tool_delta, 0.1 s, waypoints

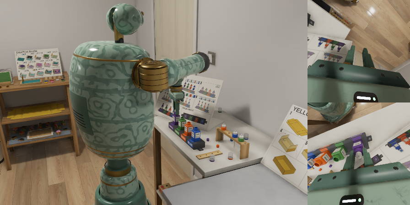R 111 585 1502, 0 100 -1, -27 1 96, 25. L -75 514 1732, 1 100 -1, -70 1 72, 24. Base. Camera 691, -1 33 94, 100 3 0

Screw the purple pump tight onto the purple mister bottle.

R499499501501500498475 L499499500499500501500 B500499500
